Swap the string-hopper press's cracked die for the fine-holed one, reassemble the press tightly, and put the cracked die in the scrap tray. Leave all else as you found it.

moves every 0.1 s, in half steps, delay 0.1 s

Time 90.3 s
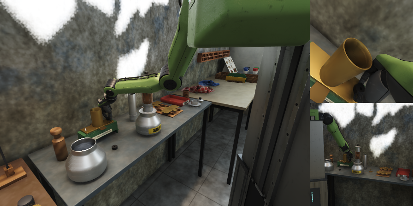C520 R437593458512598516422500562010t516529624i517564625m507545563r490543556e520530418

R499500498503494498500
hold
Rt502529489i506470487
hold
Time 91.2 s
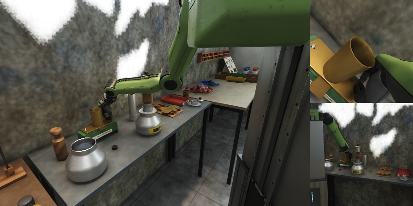C520 R437593458513597519417500556010t514529624i517563625m507545562r490543556e521530417

hold
hold
Rt502516496i501485495
Rt499500500i500499500
Rt500499500i500501500
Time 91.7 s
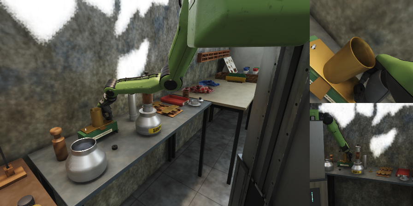C520 R436593458513597520417500556012t513527624i516563625m507545562r490543556e521530417

Rt500498500i500503500
Rt500497500i500503500
Rt501493500i500507500m500499503r500499502
Rt502495500m500498507r500498506
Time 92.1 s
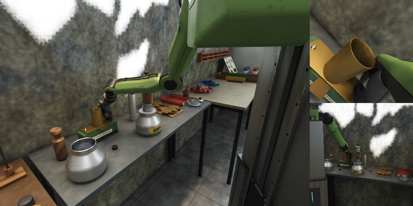C520 R436593458513597520417500556016t513525624i516567626m507545562r490543556e520530417

Ri499504500m500498507r500497507
Rt501500500m500500506r500498506
Rm500501505r500499504
R501500502497508502500t501493500i500508500
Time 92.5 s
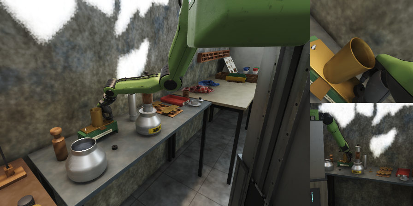C520 R436593458514597520417500556022t515521624i515572626m507543571r490540564e520530417

R502500503492520506500t500493500r500500502
R502500506488532510500t500494500m500500501
R504500509486538514500
R506498513485542517500
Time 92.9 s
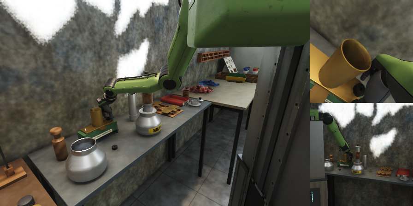C520 R437593459511599511428500569033t515514624i515580626m507544574r490540566e520530418

R509498513486542519500
R510498515487540520500
R507498514490534518500
R505498511493522514500
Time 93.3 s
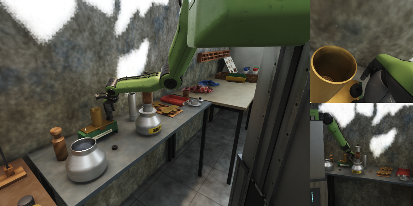C520 R438593461497600499453499588033t515514624i515580626m507544574r490540566e521529420

R503498505497510507500
R501498502499502503500
hold
R500500500500500500500
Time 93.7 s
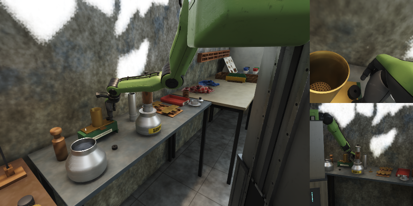C520 R438592462493600498457499590033t515514624i515580626m507544574r490540566e522529420

R499500503
R497502509
R494502516502500499500
R496500519
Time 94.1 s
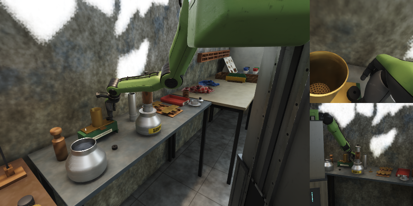C520 R438593463493600498457499590033t515513624i515580626m507544574r490540566e521528420

R495498522502502499500
R492498527
R483498525t501506500
R474498519t503509500
